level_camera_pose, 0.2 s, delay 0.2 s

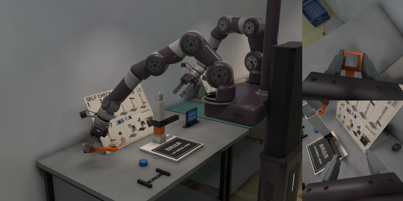R 145 451 1741, -67 67 -33, -44 0 90, 67. L -291 586 1327, -51 86 -5, -10 0 100, 44. Base. Camera 676, 0 27 96, 100 1 0
R536613685433567467456500590067 L427646582449586495490500600044 B500500500

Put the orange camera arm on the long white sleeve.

R536613685433567468456500590067 L447633591450586502503500600034
